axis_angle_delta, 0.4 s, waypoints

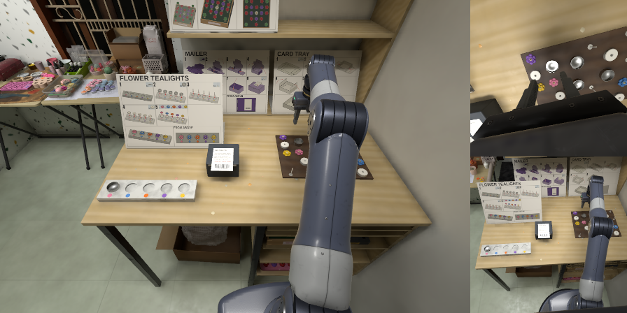R 687 -194 134, 11 0 -99, -7 -100 0, 47. Base. Head -6 45. Camera 23 144 632, 70 -7 -71, -10 -99 0

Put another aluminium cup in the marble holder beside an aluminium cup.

position: 0.3 -1.2 -7.1; rotation: -0.15 0.15 -0.98 1.9
base: 0.0 0.0 0.0
